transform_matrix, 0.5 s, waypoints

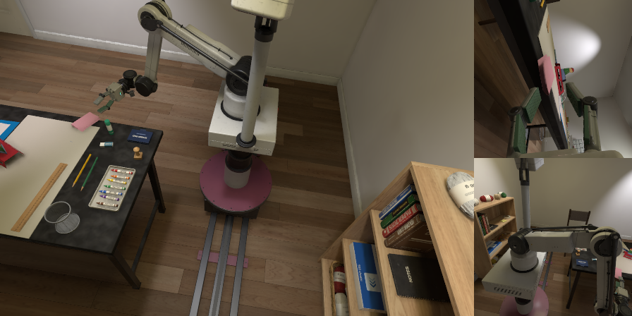R 727 57 22, 32 95 -4, 1 4 100, 43. Base. Camera -8 1027 1020, 1 -62 -79, -99 -13 9
matrix: -0.948 0.015 0.319 0.727 0.319 0.038 0.947 0.057 0.002 0.999 -0.041 0.022; gripper: 0.043
base: 0.000 0.000 0.000

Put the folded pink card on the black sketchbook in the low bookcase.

matrix: -0.950 0.003 0.313 0.728 0.313 -0.006 0.950 0.064 0.004 1.000 0.005 0.004
